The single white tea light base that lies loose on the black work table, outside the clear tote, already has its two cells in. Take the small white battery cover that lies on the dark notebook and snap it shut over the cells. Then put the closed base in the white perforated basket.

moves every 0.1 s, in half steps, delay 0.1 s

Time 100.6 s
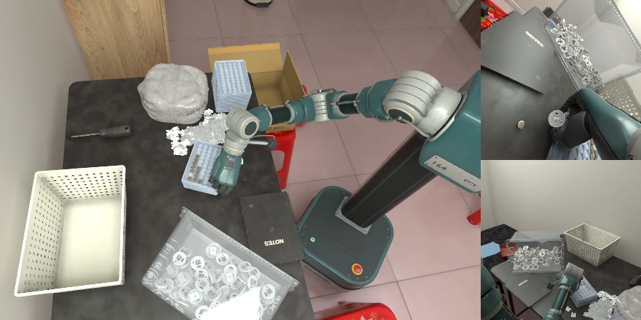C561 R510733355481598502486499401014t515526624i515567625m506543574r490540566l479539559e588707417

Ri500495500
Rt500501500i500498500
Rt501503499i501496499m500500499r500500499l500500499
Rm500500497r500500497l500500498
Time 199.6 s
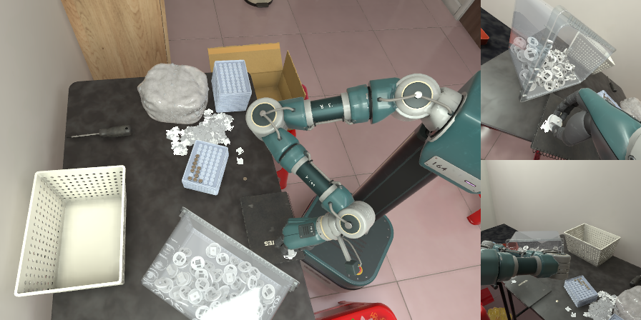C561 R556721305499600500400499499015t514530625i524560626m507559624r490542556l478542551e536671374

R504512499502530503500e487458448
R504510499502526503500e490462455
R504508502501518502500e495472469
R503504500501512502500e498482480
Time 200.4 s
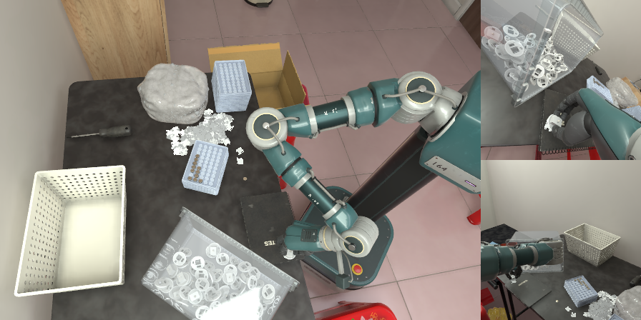C561 R556724305496600502403496523015t514530625i524560626m507559624r490542556l478542551e534664361

hold
R503504500
R503510500
R503514500
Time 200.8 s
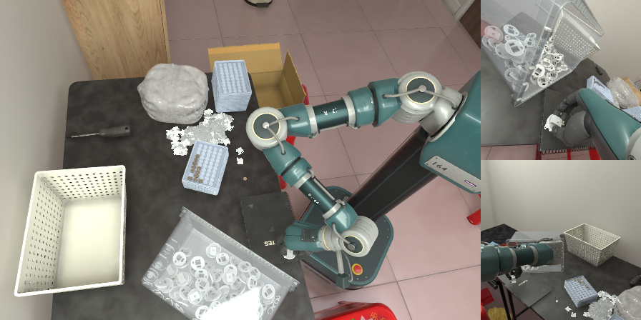C561 R556725305496600502403496523015t514530625i524560626m507559624r490542556l478542551e534664362

R503514500
R503512500
R503508500
R503506500
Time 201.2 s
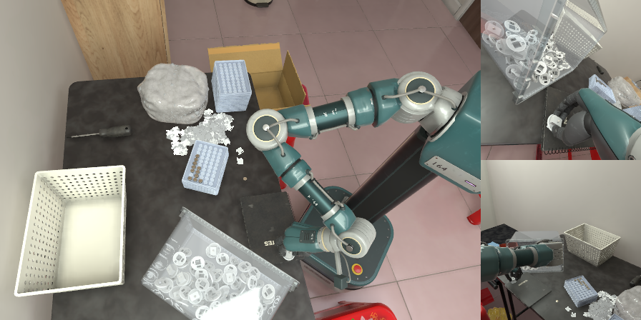C561 R556727305496600502403496523015t514530625i524560626m507559624r490542556l478542551e534665362

hold
R503502500
R502502499
hold
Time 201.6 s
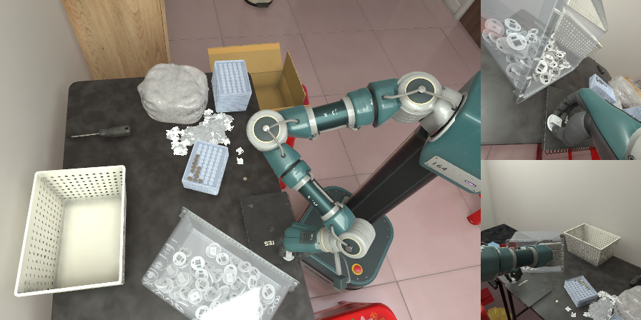C561 R557728305496600502403496523015t514530625i524560626m507559624r490542556l478542551e534666361

R501502502
hold
hold
R502500499
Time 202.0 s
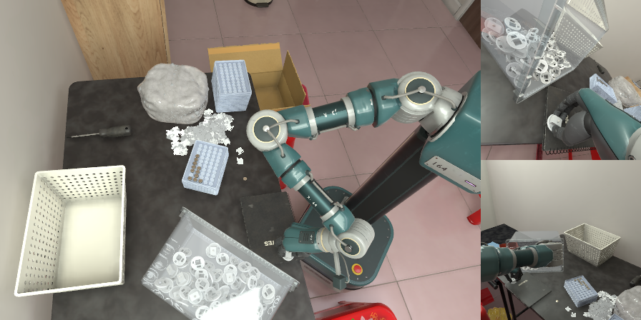C561 R556729305496600502403496523015t514530625i524560626m507559624r490542556l478542551e534666362

hold
hold
hold
hold
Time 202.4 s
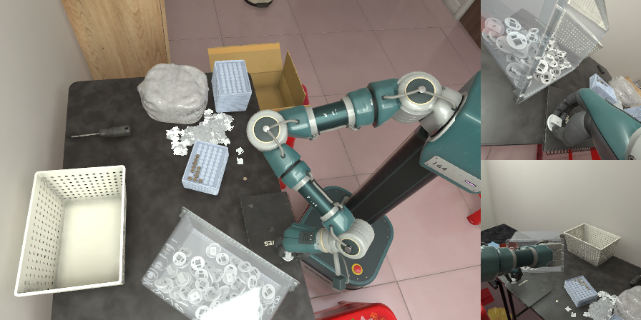C561 R556729305496600502403496523015t514530625i524560626m507559624r490542556l478542551e534666361

hold
Rt503523493i497488496m499492497r500501501l500500501
R503500500t504534486i496482493m499487494
Rt505537484i496481492m499486493
R503502500t505537483i497480491m499486493r500500499l501500500
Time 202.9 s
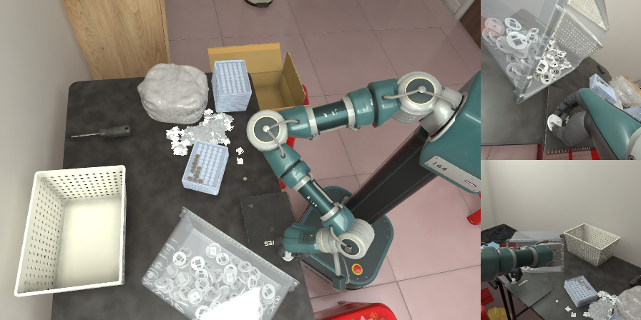C561 R556729305496600502403496523014t514530625i524560626m507559624r490543557l478542552e534666361

hold
R503504500
R503506500l500500499
R503508500
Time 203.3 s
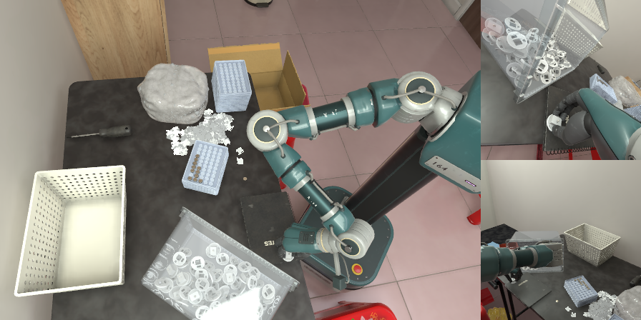C561 R556729305496600502403496523013t514530625i527559626m507558624r490543556l478542551e535666361

R503510500
R503512500
R504514502
hold
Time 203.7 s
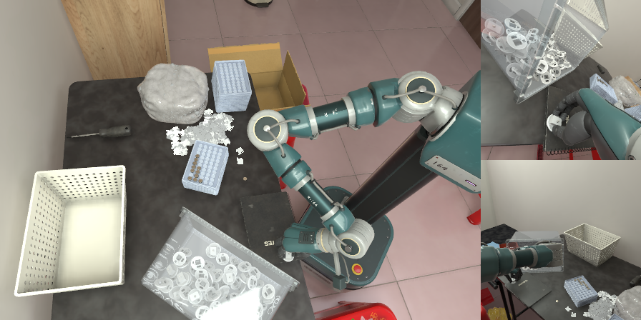C561 R556729305496600501403496523013t513530625i527559626m507558624r490543556l478542551e535666362

hold
R504516502
R504518502
R504520502
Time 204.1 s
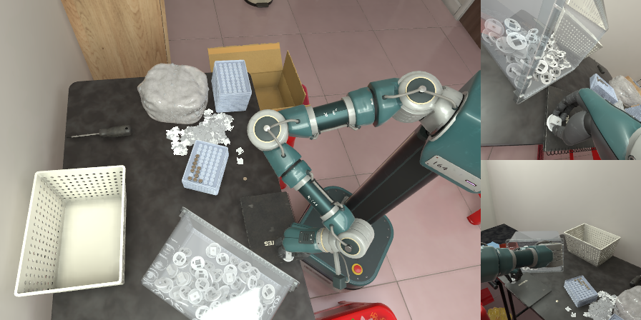C561 R556729305496600501403496523013t513530625i527559626m507558624r490543556l478542551e535666362

R504522502
hold
R504522502
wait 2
R504518502t505532486i494485494m498489495r500501500e500500497
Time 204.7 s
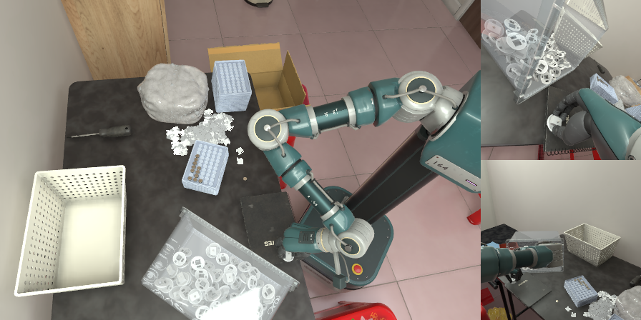C561 R556729305496600501403496523013t513530625i527559625m507558624r490543556l478542551e535667362

R504512502t505528489i495487495m498491496
R504508502t504525491i496488496m499492497
R504504502t504523492i497489496m500493497
R502500503t504521493m500494497
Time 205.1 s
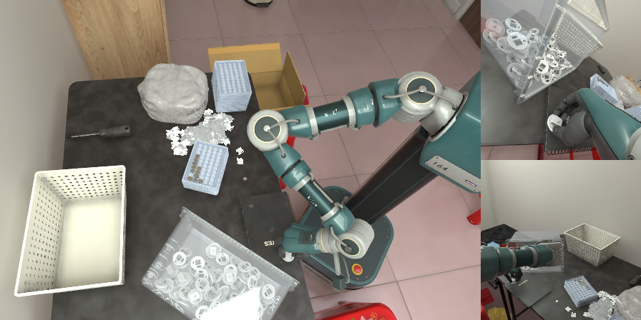C561 R556729305496600501403496522014t513530625i525560626m506559624r490543556l478542551e534666361

R502496503t503520493i497489496m500494497
R502494503t503519494i498490497
R503492500m500495498
R503488500t503518494
